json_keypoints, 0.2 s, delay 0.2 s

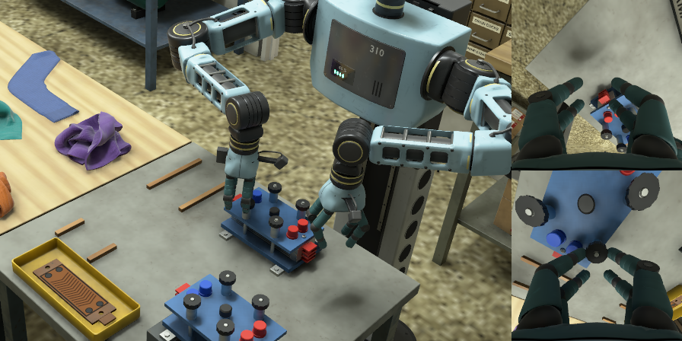R 444 -35 109, 0 0 -100, 82 58 0, 26, tips 19 -21 131, 19 21 132, -19 18 131, -19 -18 131. L 417 196 144, 0 0 -100, 79 -61 0, 38, tips 19 27 131, 19 -27 131, -19 -27 131, -19 27 131. Base. Camera 1441 819 1125, -63 -52 -58, -68 73 9
{"right": {"points": [444.1, -34.5, 229.4, 424.9, -47.8, 109.4, 462.4, -21.2, 109.3], "thumb": [18.5, -21.1, 131.2], "index": [18.6, 21.1, 131.7], "middle": [-18.6, 18.3, 131.0], "ring": [-18.6, -18.3, 131.1]}, "left": {"points": [416.8, 196.5, 264.5, 439.6, 178.5, 144.5, 394.0, 213.9, 144.5], "thumb": [18.9, 27.3, 130.8], "index": [18.6, -26.7, 131.2], "middle": [-18.6, -26.9, 131.1], "ring": [-18.6, 26.8, 131.2]}, "base": [0.0, 0.0, 0.000]}

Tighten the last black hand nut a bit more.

{"right": {"points": [443.1, -34.1, 228.6, 432.1, -41.5, 108.6, 453.6, -27.1, 108.6], "thumb": [18.5, 16.2, 108.8], "index": [18.6, -29.4, 92.5], "middle": [-18.6, -28.1, 98.0], "ring": [-18.6, 28.1, 97.2]}, "left": {"points": [417.0, 196.8, 264.4, 439.8, 178.8, 144.4, 394.2, 214.2, 144.3], "thumb": [18.9, 27.4, 130.8], "index": [18.6, -27.0, 131.2], "middle": [-18.6, -26.7, 131.2], "ring": [-18.6, 26.9, 131.4]}, "base": [0.2, 0.0, 0.000]}
